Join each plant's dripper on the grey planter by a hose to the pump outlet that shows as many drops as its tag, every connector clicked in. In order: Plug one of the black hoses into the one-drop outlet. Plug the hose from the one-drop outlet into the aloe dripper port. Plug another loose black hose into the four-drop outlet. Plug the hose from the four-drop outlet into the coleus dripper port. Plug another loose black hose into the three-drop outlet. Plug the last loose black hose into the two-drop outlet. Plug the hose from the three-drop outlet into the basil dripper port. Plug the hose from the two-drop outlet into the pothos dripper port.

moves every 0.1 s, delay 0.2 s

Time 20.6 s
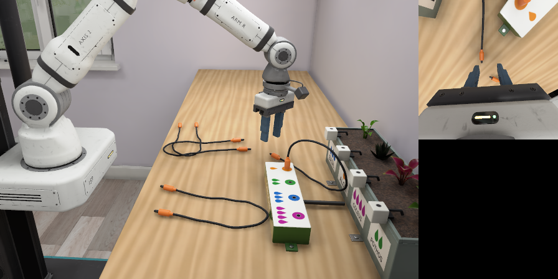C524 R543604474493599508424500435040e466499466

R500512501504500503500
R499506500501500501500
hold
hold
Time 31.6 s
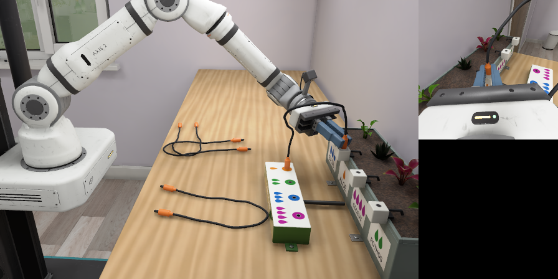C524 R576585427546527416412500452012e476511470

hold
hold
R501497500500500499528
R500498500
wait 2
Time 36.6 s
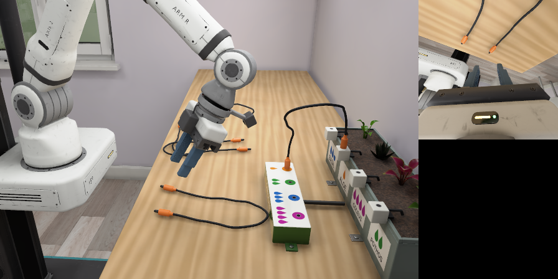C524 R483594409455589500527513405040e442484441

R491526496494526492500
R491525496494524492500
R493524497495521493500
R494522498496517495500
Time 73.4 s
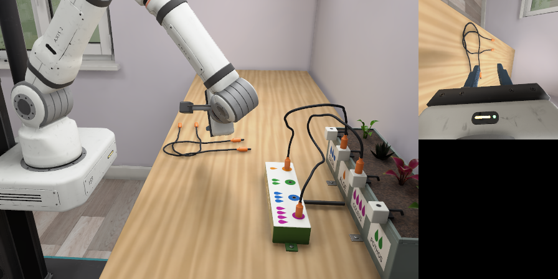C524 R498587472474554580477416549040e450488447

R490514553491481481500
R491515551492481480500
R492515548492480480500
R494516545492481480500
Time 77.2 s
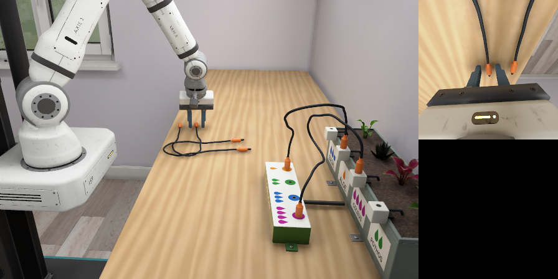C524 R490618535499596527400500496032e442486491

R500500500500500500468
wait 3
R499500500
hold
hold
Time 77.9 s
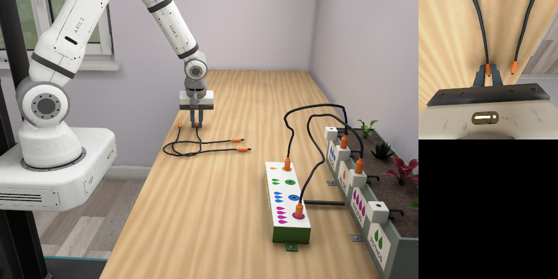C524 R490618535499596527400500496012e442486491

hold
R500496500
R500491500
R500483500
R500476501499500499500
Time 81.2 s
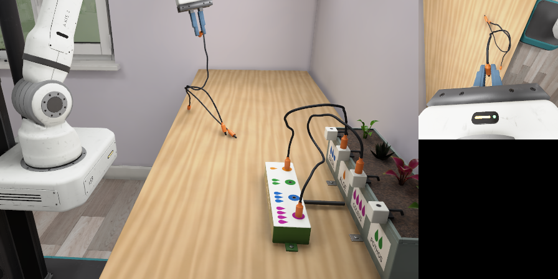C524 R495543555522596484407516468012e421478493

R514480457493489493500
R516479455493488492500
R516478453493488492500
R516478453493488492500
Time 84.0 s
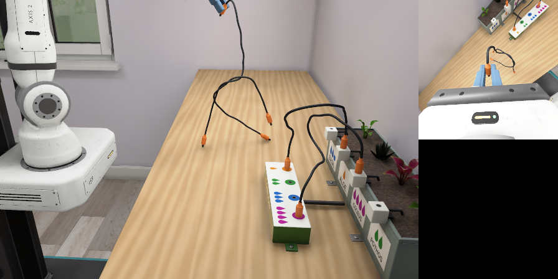C524 R512520507556580480437526427012e400470467

hold
hold
hold
hold
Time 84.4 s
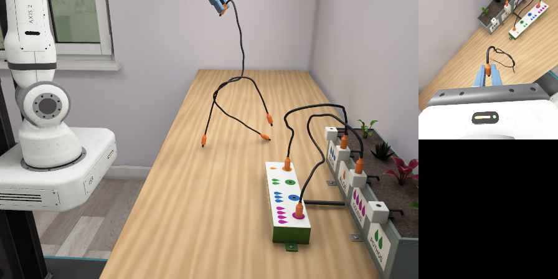C524 R512520507556580480437526427012e400470467

hold
hold
hold
hold
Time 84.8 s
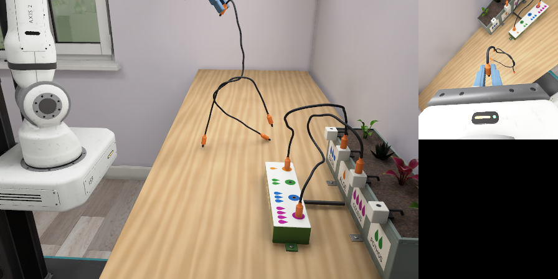C524 R512520507556580480437526427012e400470467

hold
hold
hold
hold
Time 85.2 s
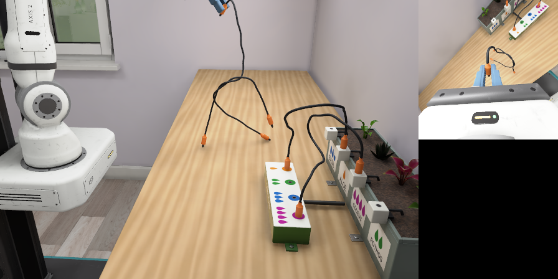C524 R512520507556580480437526427012e400470467

hold
hold
hold
hold
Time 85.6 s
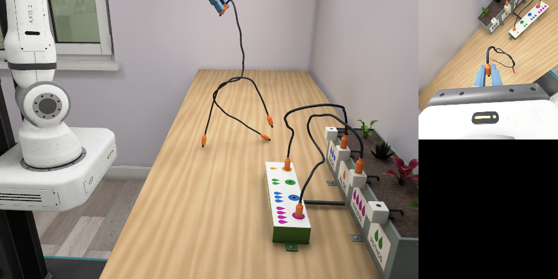C524 R512520507556580480437526427012e400470467

hold
hold
R497502497
R494504493499501499500
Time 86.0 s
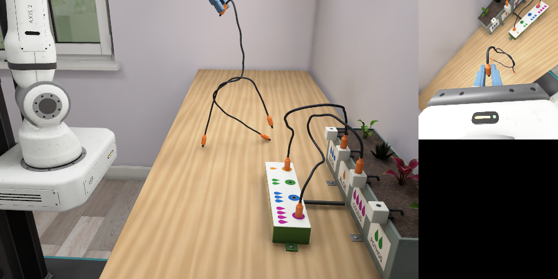C524 R512520507556580480437526427012e400470467

R490508488497504498500
R487514484494506498500
R485519480491509497500
R483522476489511496500
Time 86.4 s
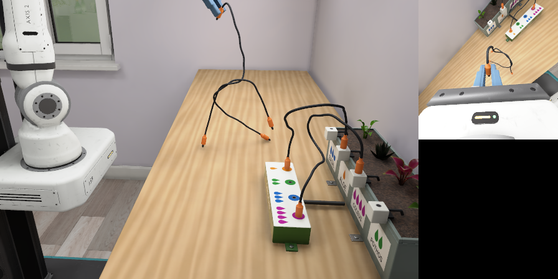C524 R508524502557578474434524429012e397470465

R481527473487511495500
R481531469486511495500
R482533465486510495500
R485534463487509495500
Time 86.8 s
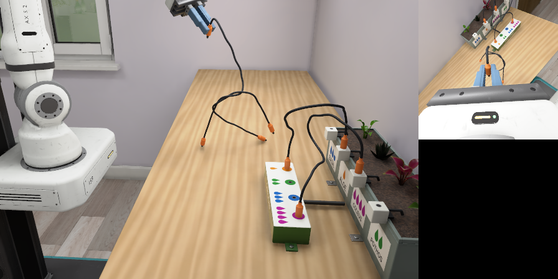C524 R500536490556567451425517436012e396470464

R488535462487507494500
R491535462487506495500
R495534461488505496500
R499534461489504496500
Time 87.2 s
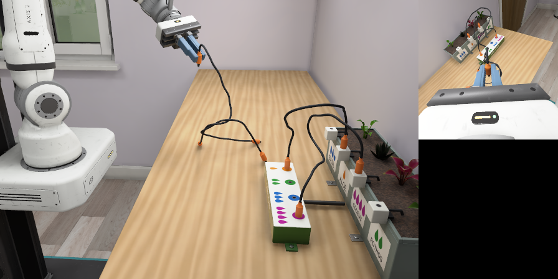C524 R494551474555551433419511442012e399470466

R504533461490502496500
R508532461490501496500
R513531460491500496500
R517529461492499497500
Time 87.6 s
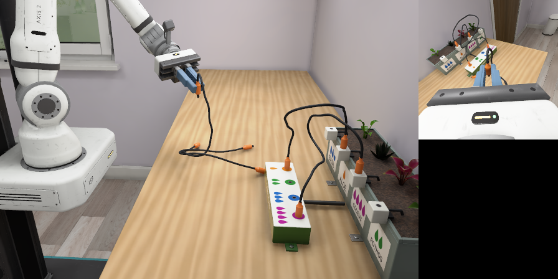C524 R496566456555536424417507444012e412472473

R521527462492498498500
R525525463493497498500
R530524464494496499500
R533522465494496499500
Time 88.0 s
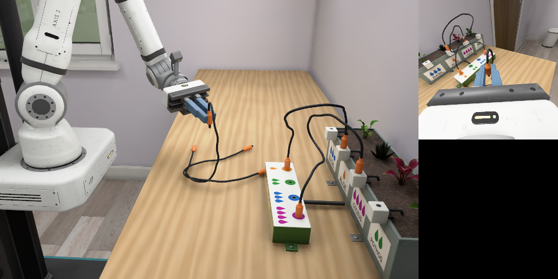C524 R505579439558526422419504441012e434478474

R536520466495495499500
R539518468497494500500
R542516469499493501500
R544514471500492502500
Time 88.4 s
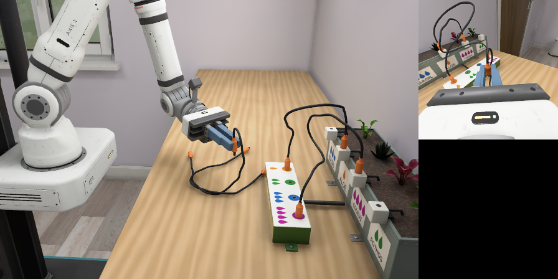C524 R520588424563520425424500435012e452488466

R543513474501492502500
R541512477502492502500
R536510482503492503500
R528508486503494503500
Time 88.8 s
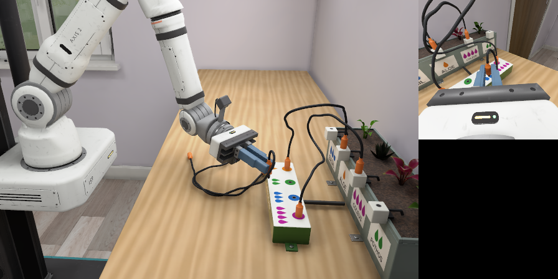C524 R538595413571524434432499427012e461495456

R518506491502496501500
R511505495501498500500
R505502498
hold
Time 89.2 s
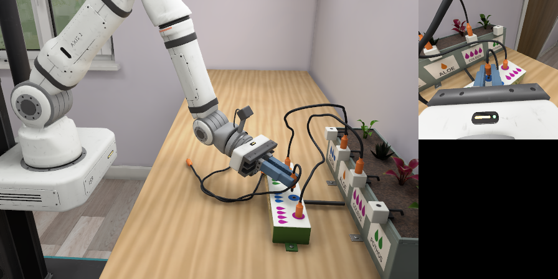C524 R546599408574528439437500423012e463498451

R500500500
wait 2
R500501500
R500503500
R500504500
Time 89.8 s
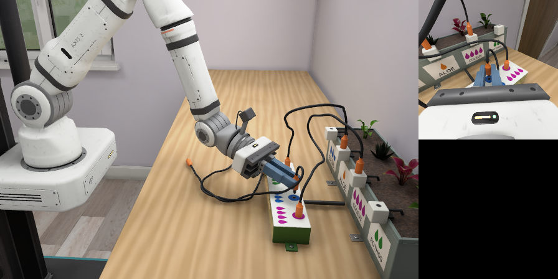C524 R546599408574528439437500423012e464498451

R500504500
R500503500
R500503500
R500504500
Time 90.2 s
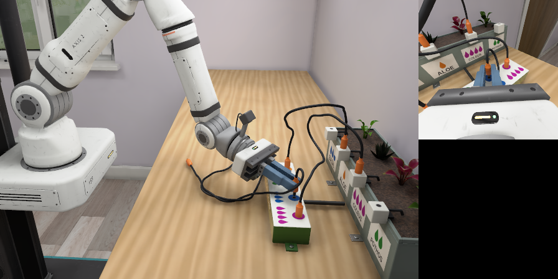C524 R547601408574528439437500423012e465499451

R500506500501500501500
R500506500
R500507500
R500508500
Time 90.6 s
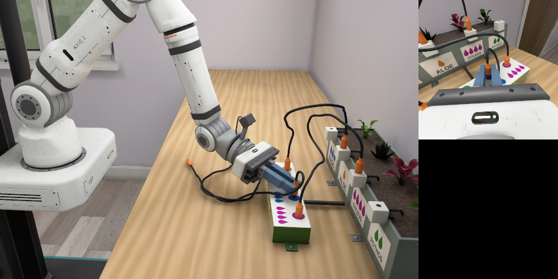C524 R547602408574528439437500423012e466500450

R500508500501500502500
hold
hold
R500506500
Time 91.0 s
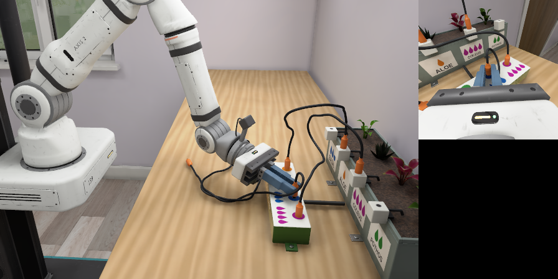C524 R547603408574528439437500423012e467501450

R500508500
R500511500502500502500
R500514500
R500516500
R500518500503500504500
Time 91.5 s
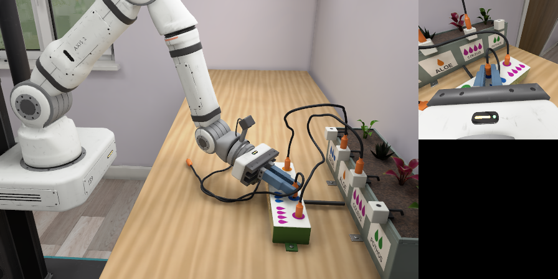C524 R546603408574527439436500423012e468502450

R500520500
R500522500504499506500
R500524500
R500524500
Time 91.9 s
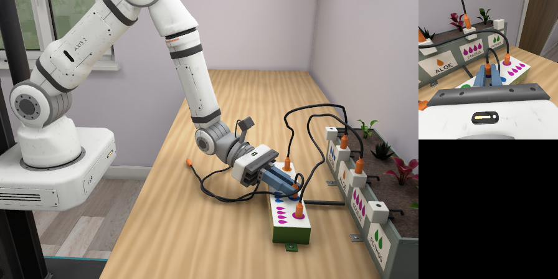C524 R546604408574526439436501423012e468503450

R500526500504500506500
R503503499500500501500
hold
hold
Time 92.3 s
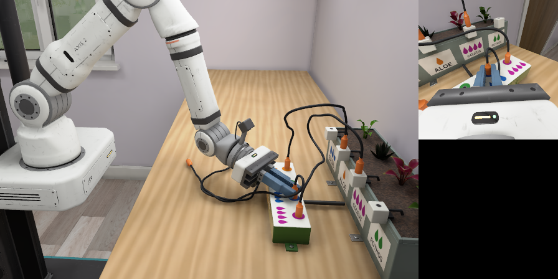C524 R547605408575527439437501423012e468503450

hold
hold
hold
R502500499
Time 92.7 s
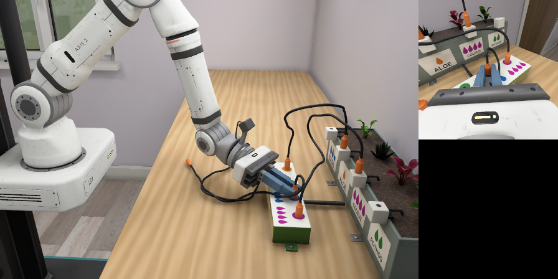C524 R547605408574527439436500423012e468502450

R501497499
hold
R501497500500500499500
hold
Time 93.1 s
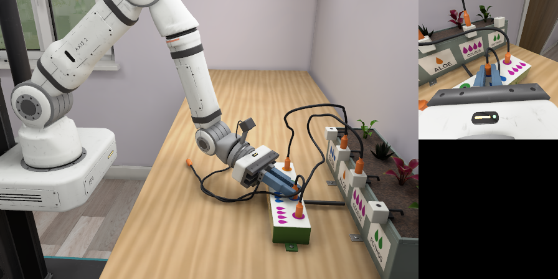C524 R547605408574528439437500423012e467502450

hold
R501497500500500499528
R501498500
hold
R500498500
R496499503
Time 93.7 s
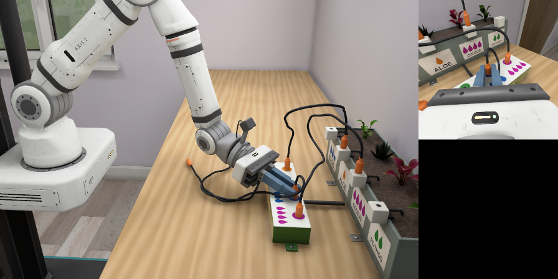C524 R547604408574528439437500423022e467502450

R491497507
R484493513502502500500
R477492519506504501500
R472491526513508503500
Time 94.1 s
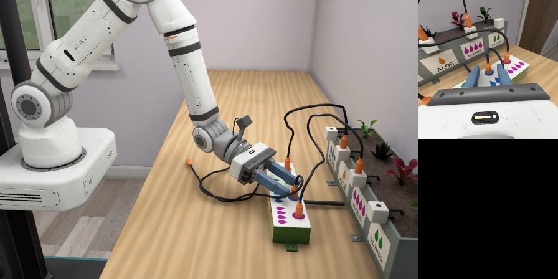C524 R543603411574528439436502423040e465499453

R470491531520513504500
R470491536523515505500
R471493539524516505500
R474494541525516505500
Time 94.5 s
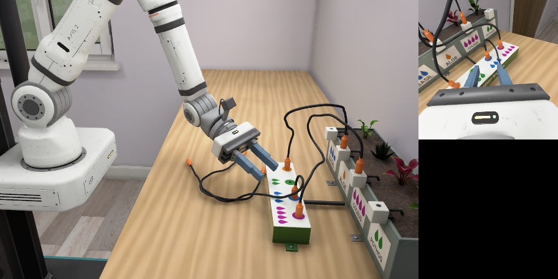C524 R531599424561548437424516437040e452487462

R479495543526516506500
R484497543526516506500
R489498544525515505500
R495500544525515505500
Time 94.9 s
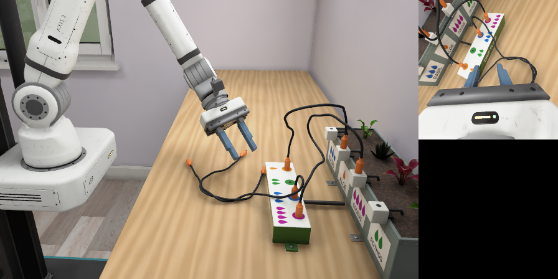C524 R521596443543574448410528466040e438480467

R499502542526516506500
R505504540526516506500
R508506538526515505500
R511509535526515505500
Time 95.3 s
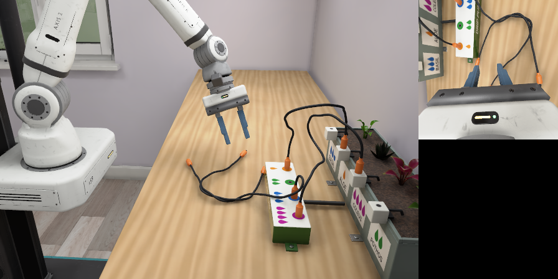C524 R520597461527592471404528499040e437479469

R514510530525515505500
R514513525524515505500
R513514520523514505500
R512514514520512503500
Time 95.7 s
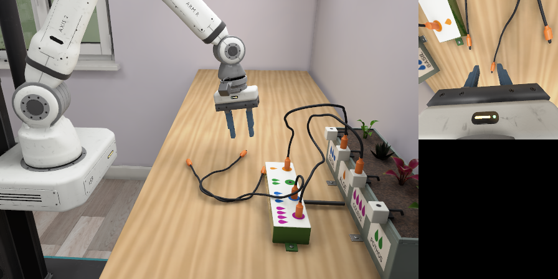C524 R525601474516599501406515529040e444483467

R510515509516509502500
R505514505510506502500
R502512502
R501506501501501500500
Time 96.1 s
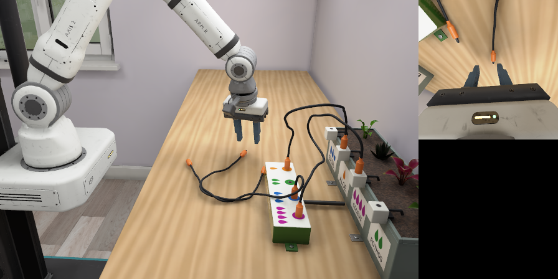C524 R529608478514597522410502544040e452487464

R500502501
hold
hold
R500500500500500500492
R498501500
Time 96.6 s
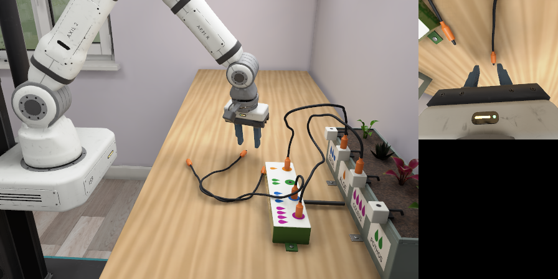C524 R529609479514596523411502545040e453488464

R496503500501500500500
R496504500
R496504500
R496504500
R497504500
